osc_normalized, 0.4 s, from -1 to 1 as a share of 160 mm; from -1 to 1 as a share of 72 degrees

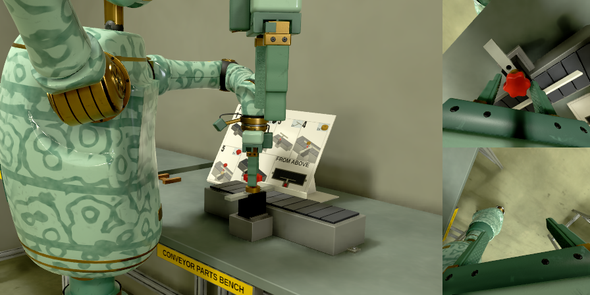R 322 -498 390, 0 0 -100, 0 -100 0, 110. L 362 156 145, 1 -1 -100, 15 99 -1, 55. Base. Camera 260 -1065 442, 2 98 -18, 100 -2 2

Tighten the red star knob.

[0.000, 0.000, 0.000, 0.000, 0.000, 0.000, -1.00, -0.001, 0.001, 0.000, -0.004, 0.004, 0.705, 0.00, 0.000, 0.000, 0.000]
